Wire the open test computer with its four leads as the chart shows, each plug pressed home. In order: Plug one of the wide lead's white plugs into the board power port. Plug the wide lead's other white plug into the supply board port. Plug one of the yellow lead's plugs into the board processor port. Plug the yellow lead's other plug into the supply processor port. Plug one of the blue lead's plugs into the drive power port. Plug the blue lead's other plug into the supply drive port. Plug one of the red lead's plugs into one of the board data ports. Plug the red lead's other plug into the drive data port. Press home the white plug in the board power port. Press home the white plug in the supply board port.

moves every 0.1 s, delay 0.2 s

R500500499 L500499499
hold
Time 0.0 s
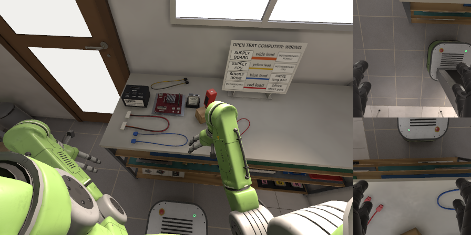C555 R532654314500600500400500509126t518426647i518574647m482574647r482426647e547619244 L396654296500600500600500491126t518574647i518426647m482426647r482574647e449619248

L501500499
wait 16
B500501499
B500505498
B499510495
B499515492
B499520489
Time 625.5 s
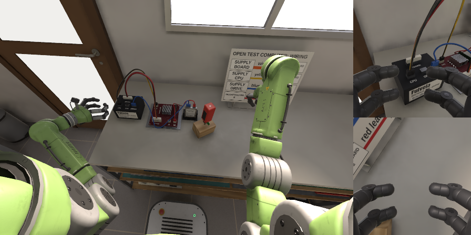C555 R594629351530594517549500413045t518469631i518530631m482531631r482470631e558605274 L405642369549534580585500448035t518526630i518475631m482475631r482525630e428642268

hold
hold
hold
hold
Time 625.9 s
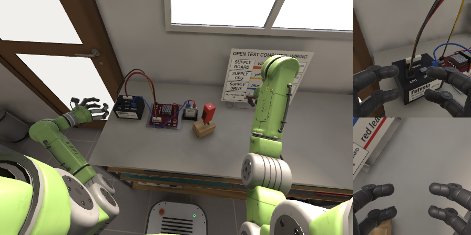C555 R594629351530594517549500413045t518469631i518530631m482531631r482470631e558605274 L405642369549534580585500448035t518526630i518475631m482475631r482525630e428642268

done
